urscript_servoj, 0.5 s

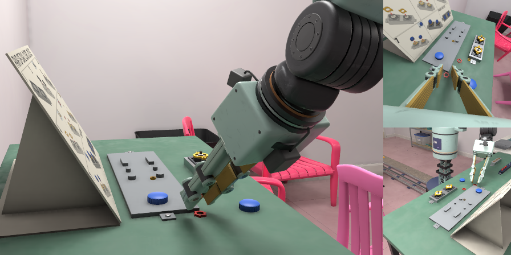R joints -64 54 108 63 -34 158, 572 741 42, 66 23 -71, 32 -95 0, 30. Torso joints 147. Camera -75 957 293, 94 -28 -21, -29 -96 2
servoj([-1.1254, 0.9469, 1.8926, 1.0993, -0.5992, 2.7579])
rq_move(212)
set_torso([0.147])

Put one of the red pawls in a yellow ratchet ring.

servoj([-1.1252, 0.9668, 1.8881, 1.0789, -0.6064, 2.7823])
